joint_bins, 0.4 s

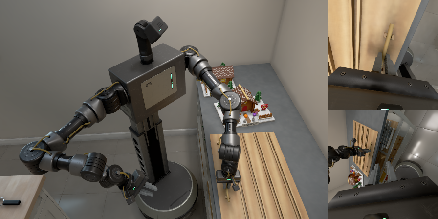R joints 90 79 -92 124 -50 9 -34, 461 -330 266, 32 56 -77, -2 -80 -59, 19. L joints 79 -7 -114 50 -66 6 -71, 579 28 32, 0 0 -100, -65 -76 0, 10. Torso joints 907. Base. Camera 947 -542 1189, -61 41 -67, 63 77 -10

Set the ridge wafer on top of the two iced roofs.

128 128 128 128 128 128 128 45 142 135 138 151 116 127 139 17 128 128 128 128
